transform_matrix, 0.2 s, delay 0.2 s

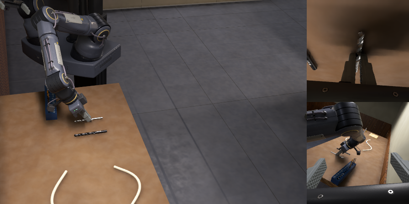R 320 -50 310, 44 89 -7, 83 -38 40, 110. L 480 440 15, -36 36 -86, -71 -71 0, 7. Camera 1645 1285 1158, -73 -34 -59, -47 88 7
right matrix: -0.329 0.834 0.444 0.320 0.235 -0.383 0.893 -0.050 0.915 0.398 -0.070 0.310; gripper: 0.110
left matrix: 0.607 -0.707 -0.363 0.480 -0.607 -0.707 0.363 0.440 -0.513 0.000 -0.858 0.015; gripper: 0.007

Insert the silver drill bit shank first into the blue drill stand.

right matrix: -0.329 0.833 0.444 0.320 0.235 -0.383 0.893 -0.050 0.914 0.399 -0.070 0.310
left matrix: 0.659 -0.684 -0.314 0.478 -0.570 -0.726 0.385 0.437 -0.491 -0.074 -0.868 0.035; gripper: 0.000
